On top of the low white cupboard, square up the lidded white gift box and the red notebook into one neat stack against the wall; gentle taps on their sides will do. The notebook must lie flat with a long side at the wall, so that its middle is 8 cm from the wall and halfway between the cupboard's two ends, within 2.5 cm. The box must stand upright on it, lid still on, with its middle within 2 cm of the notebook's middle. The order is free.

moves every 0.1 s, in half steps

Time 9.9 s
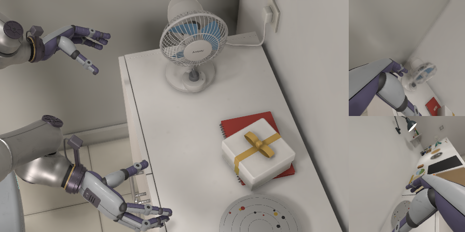C554 R486770401585536538538507408106t516488636i528615637m505616638r482616634 L450772499587545482488484402106t517512636i528385637m505384638r482384634

Lt504500500
Lt516495500
Lt516484503
Lt512471504
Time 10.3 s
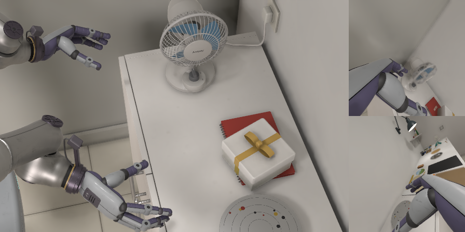C554 R486770401585536538538507408106t516488636i528615637m506616638r482616634 L450772499587545482488484402102t531503637i528385637m505384638r482384634

Lt507469502
Lt506467498
Lt507467494
Lt505468491
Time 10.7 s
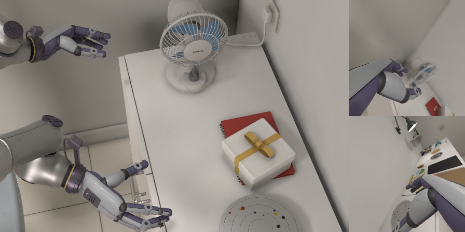C554 R486770401585536538538507408106t516488636i528615637m506616638r482616634 L450772499587545482488484402061t539462636i528385637m506384638r482384634

Lt504470488
Lt502471485
Lt500473482
Lt498476480
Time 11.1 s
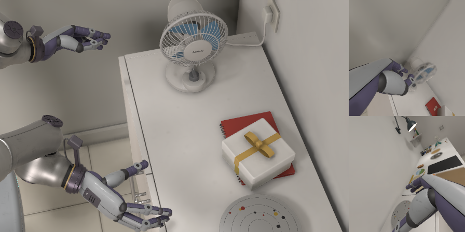C554 R486770401585536538538507408106t516488636i528615637m505616638r482616634 L450772499587545482488484402026t541427618i528385637m505384638r482384634

Lt497479479
Lt499487482
L514506491506504501500t507493487
L537518477516508503500t509497492
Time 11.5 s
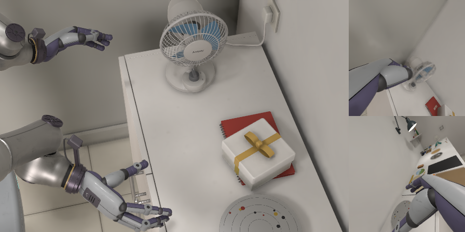C554 R486770401585536538538507408106t516488636i528615637m505616638r482616634 L452773497587546482486487402009t545410597i528385637m506384638r482384634

L561530464527512508500t509498493
L580538451535518509500t507497492
L589542445539520510500t506497492
L591544443539520510500t505496492
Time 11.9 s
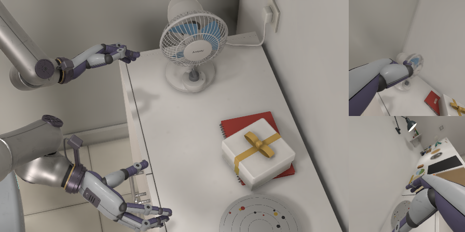C554 R486770401585536537538507408106t516488636i528615637m506616638r482616634 L469782487581557484473512404005t554406588i528385637m505384638r482384634

L589544443539520510500t503498494
L589542445537520510500
L591544443539520510500t500499497
L587544445539520508500
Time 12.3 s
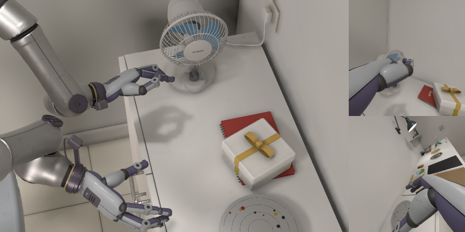C554 R486770401585536537538507408106t516488636i528615637m505616638r482616634 L489792474574567491457536417003t556404582i528385637m506384638r482384634

L587542445537520508500
L589542445537520510500t500500499
L591544443539520510500
L591544443539520510500t499500499
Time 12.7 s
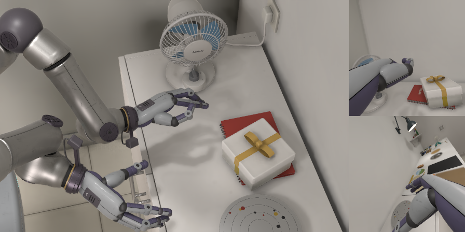C554 R486770401585536537538507408106t516488636i528615637m506616638r482616634 L508802462568573501443554438003t556404581i528385637m506384638r482384634

L589548443539520510500
L587550445539520510500t499500499
L575552452533518509500
L559552463525514505500
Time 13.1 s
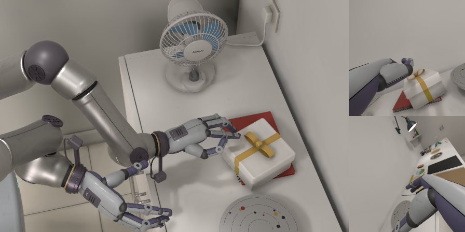C554 R486770401585536537538507408106t516488636i528615637m505616638r482616634 L525814451563577513431563463003t555404580i528385637m505384638r482384634

L540542476518510504500
L528530483512508502500t501500501
L516518491508506502500
Lt502500501
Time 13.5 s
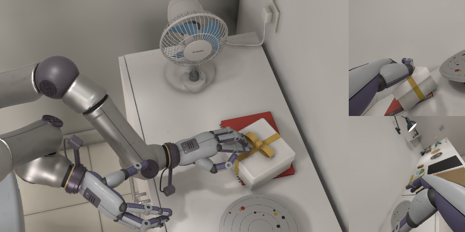C554 R486770401585536538538507408106t516488636i528615637m506616638r482616634 L530820448562577516428564472003t556404581i528385637m506384638r482384634

hold
hold
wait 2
L500502500
L500506498
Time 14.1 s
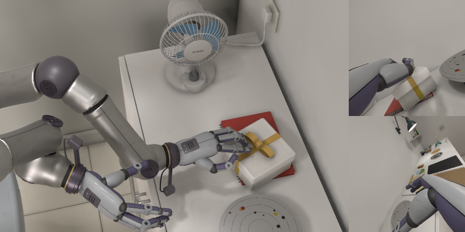C554 R486770401585536538538507408106t516488636i528615637m506616638r482616634 L530820448562576516429564472003t557404581i528385637m505384638r482384634

L498508498
L496508497
L497510495
L497512495t499500500
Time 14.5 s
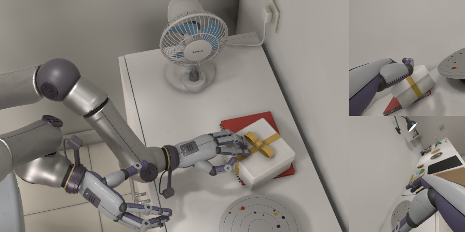C554 R486770401585536538538507408106t516488636i528615637m506616638r482616634 L530822447563576516429564472003t557404581i528385637m505384638r482384634

L499512496t499500499
L499512496
L497510495
L496510497
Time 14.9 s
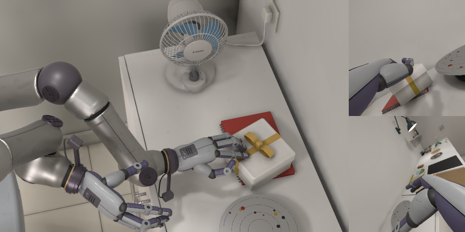C554 R486770401585536538538507408106t516488636i528615637m506616638r482616634 L529824446563576516429564472004t556404580i528385637m506383637r482384634

L496512497t499500499
L500498500
hold
L502500502t499500499
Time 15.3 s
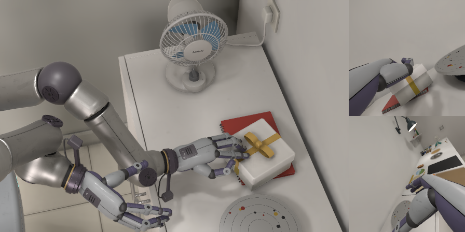C554 R486770401585536538538507408106t516488636i528615637m506616638r482616634 L529824446563576516429564472004t555404579i528385637m505383638r482384634

Lt499500500
Lt501500501
hold
L501502504500502500500
L501504516500508500500t501500501
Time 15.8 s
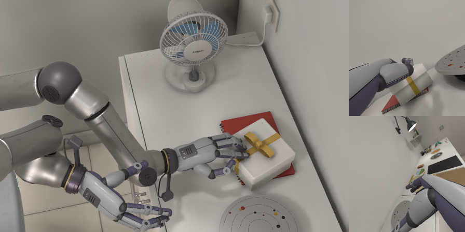C554 R486770401585536538538507408106t516488636i528615637m506616638r482616634 L530824447563576516429565473004t556404580i528385637m506383638r482384634

L500506531500514502500
L499506543498520502500
L498504551498524500500
L499504555500526500500
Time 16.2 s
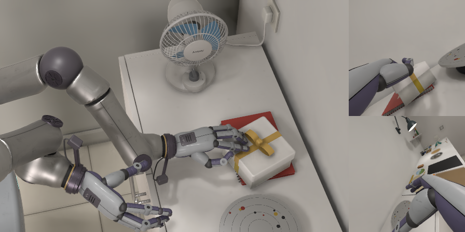C554 R486770401585536538538507408106t516488636i528615637m506616638r482616634 L529824455565576507426565483005t557404581i528384637m505382637r482384634

L500504551500526502500
L499504553498526502500
L498504551498524502500
L499504543500520502500
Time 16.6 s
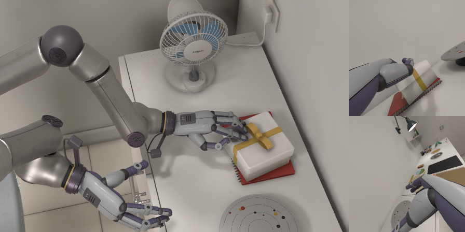C554 R486770401585536538538507408106t516488636i528615637m506616638r482616634 L529825465565576494424565498005t557404581i529384637m506382637r482384634

L500504529500514502500
L499504516
L499504506498502502500t499500499
hold
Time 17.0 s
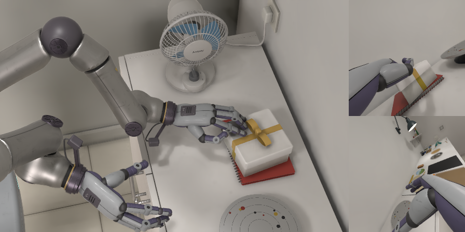C554 R486770401585536538538507408106t516488636i528615637m506616638r482616634 L529825469564576490424565503005t556404581i529384637m506382637r482384634

L500504500500500502500
hold
L500504502500502502500t499500500
L502504511500506502500t499500499
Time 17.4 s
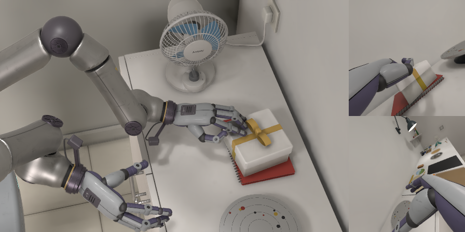C554 R486770401585536538538507408106t516488636i528615637m505616638r482616634 L529825469564576489424565504005t555404580i529384637m505382637r482383634

L506504520500512502500
L509502526500518502500m500503501
L508504530500520502500t501500501
L507504526500518502500t502500501
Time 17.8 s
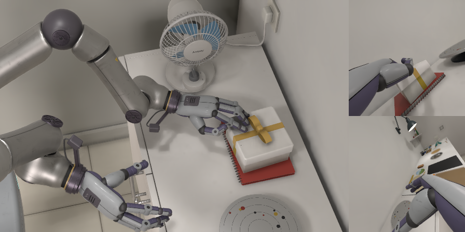C554 R486770401585536538538507408106t516488636i528615637m506616638r482616634 L531825474562576481425565514005t555404580i529384637m506382638r482383634

L506504520500512502500
L502504511500506502500
hold
Lm500503500
hold
L500502500
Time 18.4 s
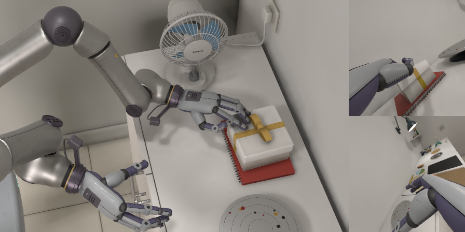C554 R486770401585536538538507408106t516488636i528615637m506616638r482616634 L531824476561576478426565517005t557404580i529384637m506382637r482383634

L500492500
L495484495500498502500
L477484481499490504500m500501500
L458488467499482504500
